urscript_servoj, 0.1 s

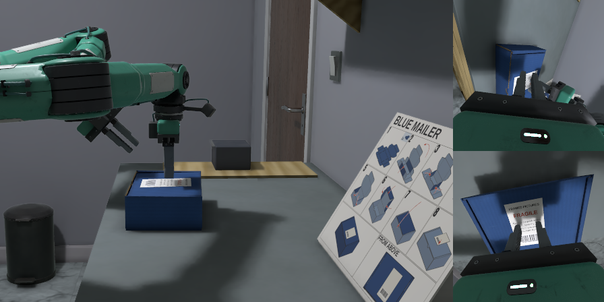R joints 96 14 -93 83 -84 89 72, 616 10 962, 0 -1 -100, -4 -100 1, 30. L joints 108 35 -106 135 49 -84 13, 526 101 1007, 74 -3 -68, 68 -3 74, 12. Torso joints 577. Base. Camera 595 -1290 1255, 11 98 -19, 99 -11 2
servoj([1.6801, 0.2453, -1.6306, 1.4569, -1.4711, 1.5524, 1.2491]) # right
rq_move(185) # right
servoj([1.8840, 0.6180, -1.8459, 2.3605, 0.8551, -1.4670, 0.2269]) # left
rq_move(227) # left
set_torso([0.577])
set_base([0.000, 0.000, 0.0000])

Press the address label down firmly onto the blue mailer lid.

servoj([1.6586, 0.2474, -1.6432, 1.4692, -1.4861, 1.5339, 1.2598]) # right
servoj([1.9370, 0.7814, -1.8264, 2.3272, 1.0406, -1.3665, 0.0204]) # left
set_base([0.000, 0.000, 0.0001])
